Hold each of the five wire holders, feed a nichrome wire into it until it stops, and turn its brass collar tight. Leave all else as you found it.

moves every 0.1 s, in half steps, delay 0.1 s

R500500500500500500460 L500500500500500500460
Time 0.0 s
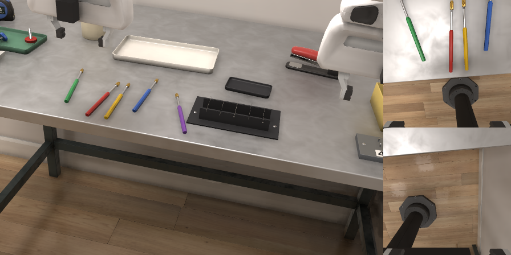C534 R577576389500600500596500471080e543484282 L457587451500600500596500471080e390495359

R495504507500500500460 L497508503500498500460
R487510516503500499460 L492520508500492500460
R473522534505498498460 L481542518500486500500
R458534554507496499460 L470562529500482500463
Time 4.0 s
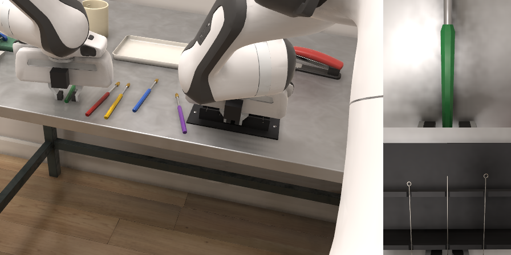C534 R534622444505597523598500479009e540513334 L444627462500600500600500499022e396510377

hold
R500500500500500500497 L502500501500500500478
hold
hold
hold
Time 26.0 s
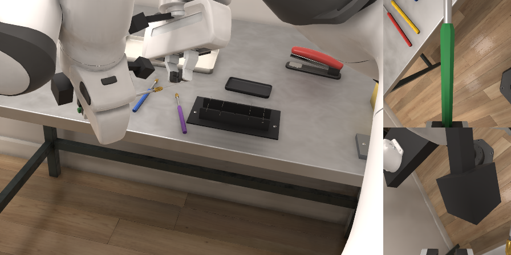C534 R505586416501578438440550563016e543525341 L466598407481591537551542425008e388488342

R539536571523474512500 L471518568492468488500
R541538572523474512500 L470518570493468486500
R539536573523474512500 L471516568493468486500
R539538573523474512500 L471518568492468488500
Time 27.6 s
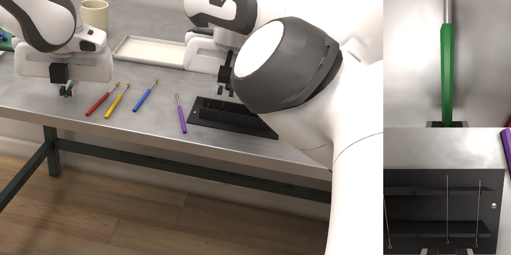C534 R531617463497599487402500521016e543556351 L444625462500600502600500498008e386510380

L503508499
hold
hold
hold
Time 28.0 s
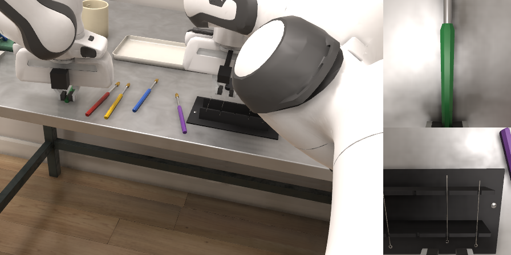C534 R531617463497599487402500521016e543555351 L444627462500600502600500498008e387511381

hold
hold
hold
R500502500500500500496 L500494500
R500508500 L500486500
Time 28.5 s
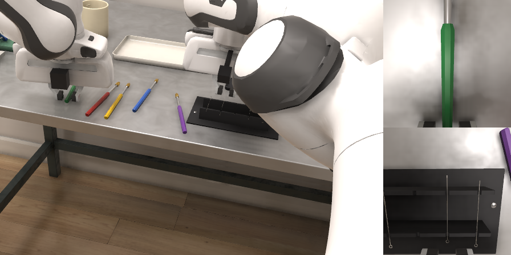C534 R531617463497599487402500521016e543555351 L444627462500600502600500498022e387511381

R500516500 L501478498
R499520502 L506474496498502499500
R499518502 L519478486498512499500
R500514500 L535488474498522499500
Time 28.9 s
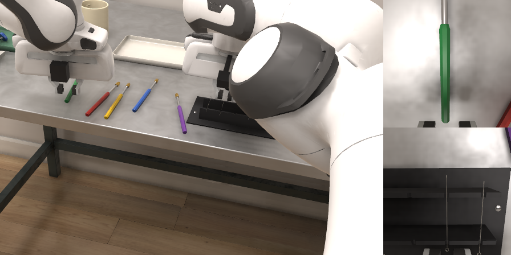C534 R531621464497599487402500521012e543557351 L445622461500600502600500496022e386509379

L552496459497526501500
L556500454499528502500
R499500502 L546502463499524502500
L528500479498516499500
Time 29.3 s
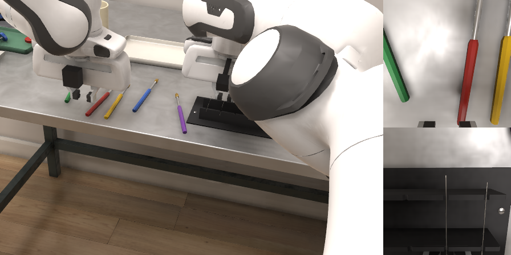C534 R531622463497599487402500521012e543558352 L456621453500600501597500476022e389508377

L513500490498508499500
hold
L500500500
hold
hold
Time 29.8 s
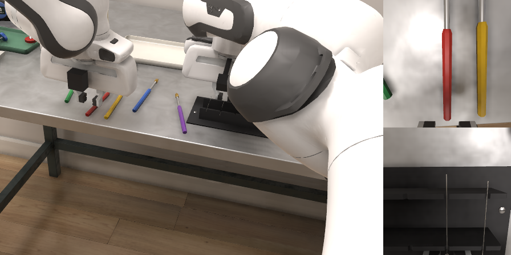C534 R531622464497599487402500521012e542559352 L459621451500600500596500471022e390508377

L500504500
R500502500 L500512500
L500520500
L500526500
L500522500
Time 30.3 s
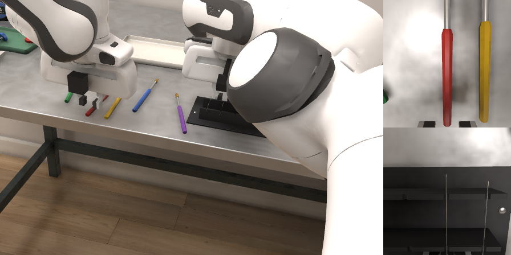C534 R531622464497599487402500521012e542559352 L459623451500600500596500471022e390509378

L500516500
hold
hold
R500500500500500500494 L501500498500500500478
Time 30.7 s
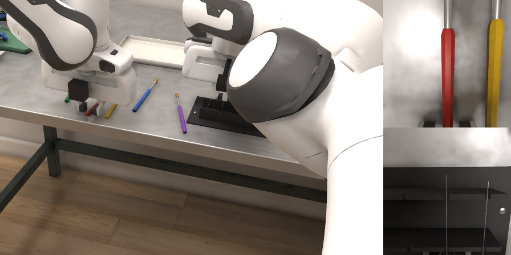C534 R531622464497599487402500521012e542559352 L459627451500600500596500471022e391511379

hold
hold
hold
hold
hold
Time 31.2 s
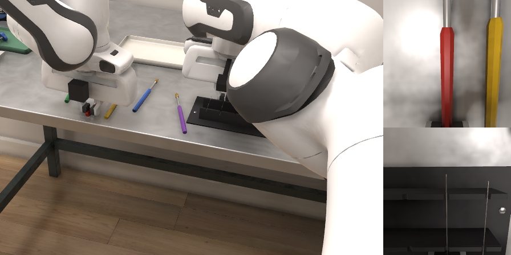C534 R531622464497599487402500521003e542559352 L459627450500600500596500471008e391511379

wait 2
R500496500 L499490502
R500490500 L500478500
R500478500 L502458496499502497500
R501468498500502500500 L505444489494506493500
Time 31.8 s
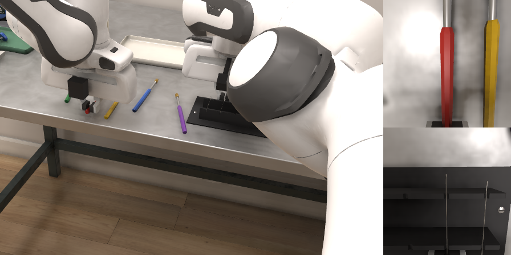C534 R531621464497599487402500521003e542558352 L459625451500600500596500471008e391509378

R499460491500508500500 L506432474488514488500
R499456482500516500500 L509430458483520484500e460466477
R496454464500526500500 L511434448480524481500e461470475
R491458449502534501500e567398461 L513444445477524477500
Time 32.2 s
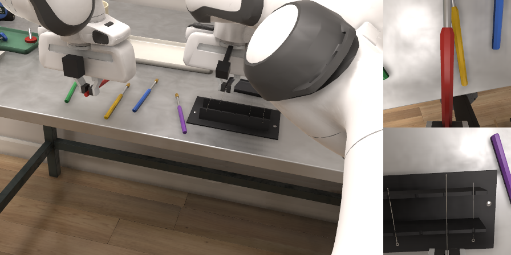C534 R530613462497599487404500527003e547549350 L460611445508599493592490462008e385502373

R493468439501536503500 L514460441477524477500
R493476434499536502500 L512478442479524478500
R491478433499538502500 L512488442479524478500
R490480435499538502500 L512490440476524479500
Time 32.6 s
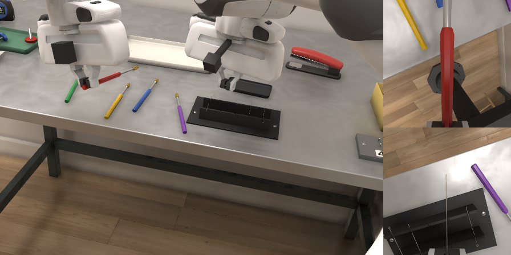C534 R529606449494599489415501552003e559528341 L463602432521594475579468448008e379498368

R492482436499538502500 L514490441476524479500
R490482435499538502500 L513492443479524478500
R491482433499536502500 L512490442479522478500
R490482435499536502500 L512490442479522478500
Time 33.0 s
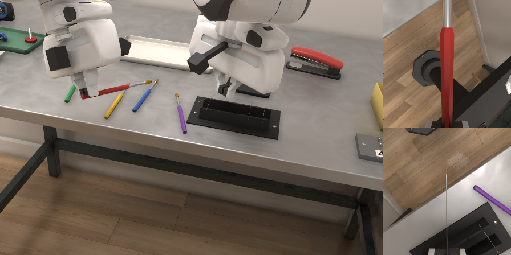C534 R527602434491599492434500575003e562512329 L466599419530585456562448441008e376497368

R488484441499536502500 L512490442479524478500
R486486446500534500500 L512492440479524478500
R486492461498524499500 L511492444478524480500
R485496479497512501500 L509492447478524480500
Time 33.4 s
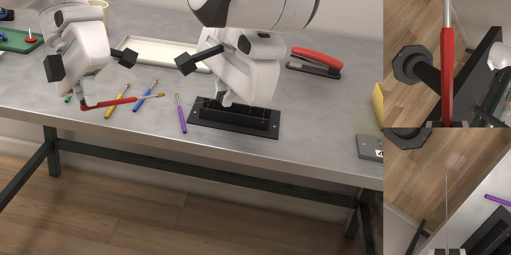C534 R524598421488599495458499591003e559500317 L469597406533571438541430441008e373499371

R492500492 L508494465483518484500
R497498497500500500500 L506496476488512488500
R498498499 L502496490494508493500e491512516
hold
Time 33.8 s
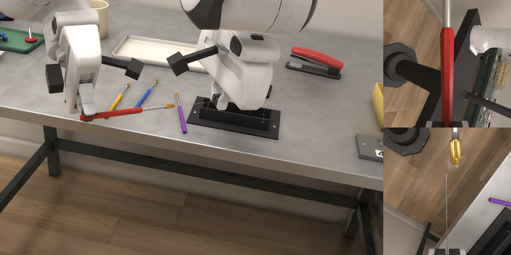C534 R522598418488599496463500593003e558498315 L471595397531559425523419446008e372502375

L500500500
R500500500
hold
hold
